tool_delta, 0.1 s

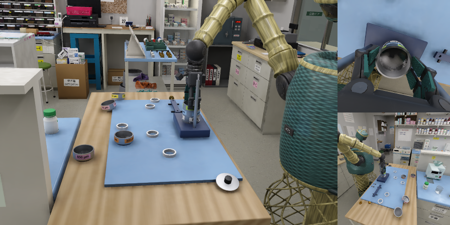R 120 445 1235, -1 100 0, -13 0 99, 75. Base. Camera 581, 2 37 93, 100 -4 0

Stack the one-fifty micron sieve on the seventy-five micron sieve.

R500499501500500500510 B500500500
